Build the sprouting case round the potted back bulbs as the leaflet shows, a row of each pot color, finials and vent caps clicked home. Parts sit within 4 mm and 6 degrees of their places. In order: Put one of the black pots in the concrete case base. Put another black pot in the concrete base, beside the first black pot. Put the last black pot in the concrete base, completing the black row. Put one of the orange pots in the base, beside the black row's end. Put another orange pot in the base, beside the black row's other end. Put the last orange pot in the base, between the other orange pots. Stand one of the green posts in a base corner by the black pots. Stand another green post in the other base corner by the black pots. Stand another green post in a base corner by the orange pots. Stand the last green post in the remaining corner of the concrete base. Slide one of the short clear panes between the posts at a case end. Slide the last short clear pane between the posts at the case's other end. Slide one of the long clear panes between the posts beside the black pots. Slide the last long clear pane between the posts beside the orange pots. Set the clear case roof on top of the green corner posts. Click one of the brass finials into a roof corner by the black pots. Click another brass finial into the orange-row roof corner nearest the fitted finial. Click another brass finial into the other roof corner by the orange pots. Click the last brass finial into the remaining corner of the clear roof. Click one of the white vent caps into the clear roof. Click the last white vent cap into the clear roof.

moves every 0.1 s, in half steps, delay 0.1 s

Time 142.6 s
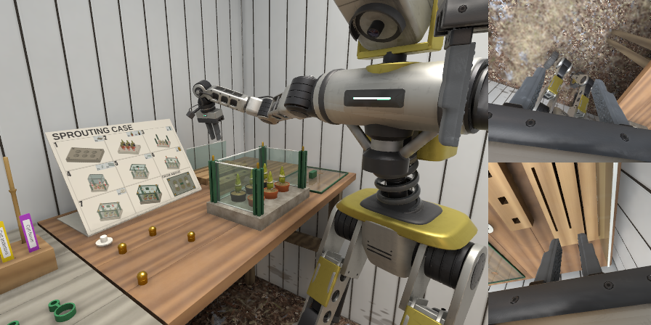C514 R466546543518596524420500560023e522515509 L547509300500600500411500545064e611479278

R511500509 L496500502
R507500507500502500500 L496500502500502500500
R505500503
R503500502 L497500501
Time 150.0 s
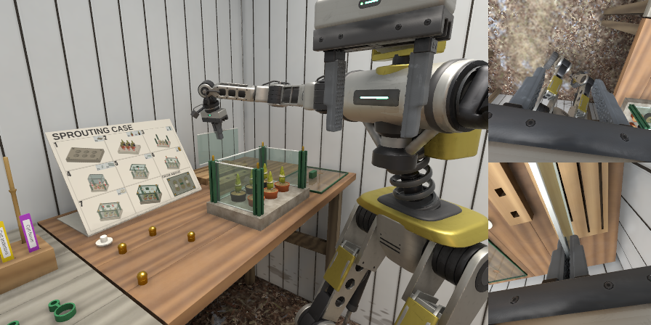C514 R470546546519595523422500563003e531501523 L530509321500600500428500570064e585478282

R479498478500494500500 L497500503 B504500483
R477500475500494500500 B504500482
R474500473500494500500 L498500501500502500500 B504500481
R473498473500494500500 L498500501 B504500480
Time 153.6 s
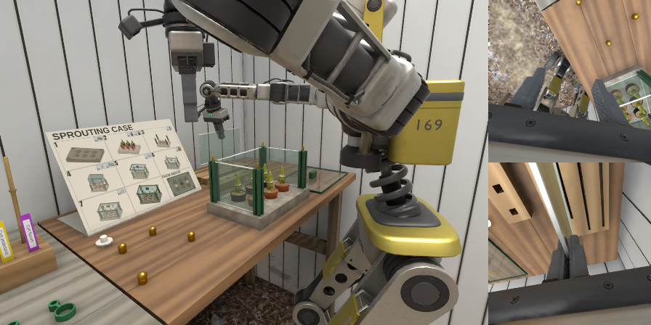C514 R471546547519595523422500563003e532498524 L474509371500600500481500598064e498478307

R475498475500494500500 L503500495500498500500 B503500486
R477498476500494500500 B503500487
R477498477500494500500 L501500496 B502500488
R480498480500494500500 B502500490
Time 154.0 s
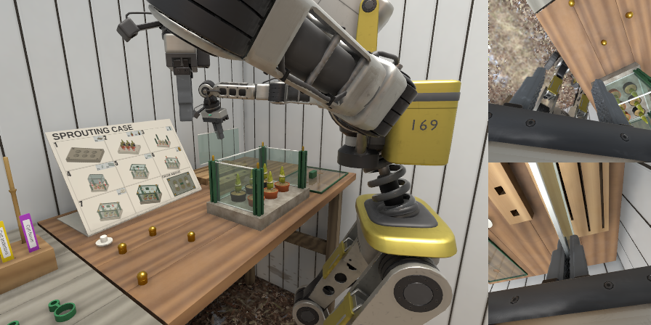C514 R470546546519595523422500563003e531498523 L472509374500600500484500599064e493478310

R480498482 L502500495500498500500 B502500491
R483500483501496502500 B502500492
R483500485 L501500497 B501500493
R487500488500496500500 L503500497 B501500494
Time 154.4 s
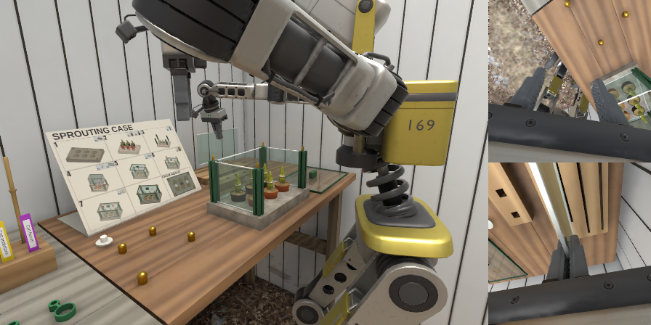C514 R469546545518595523422500562003e531498522 L470509377500600500486501599064e490478312

R489498489 L502500495 B501500496
R490498491500498500500 L500500496500498500500 B501500497
R491498493500498500500 L500500496
R493498494 L502500495
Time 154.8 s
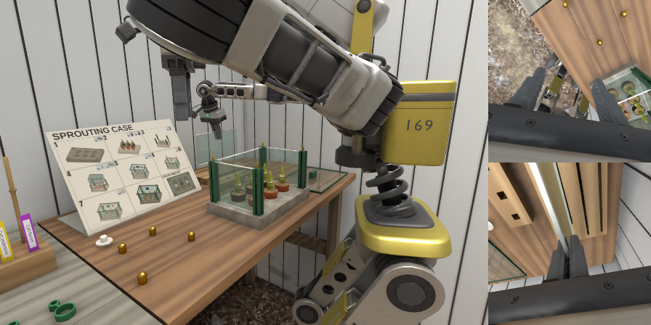C514 R468546545518595523421500562003e529498521 L470509377500600499487501599064e488479312

R495500493500498500500
R497500497 L501500497
R497500499 L502500499500498500500
hold
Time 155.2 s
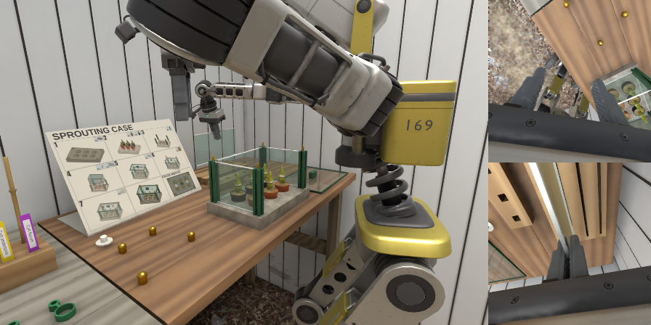C514 R467546544518595524421500561003e528498520 L470509377500600499487501599064e489479312

hold
R500484500
R500470500
R501458497
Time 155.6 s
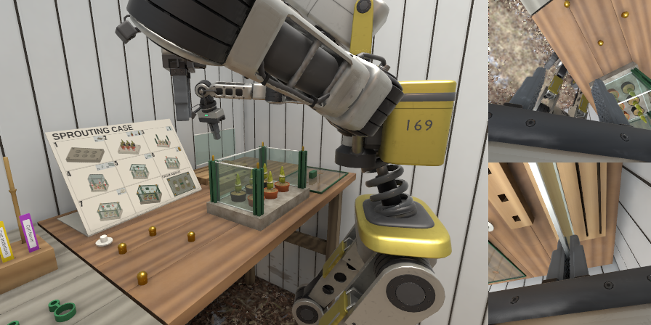C514 R467545544518595524421500561003e528498520 L470509377500600499486501599064e489479312

R507452491
R520446465
R536442441e541458524
R548440419e551440524
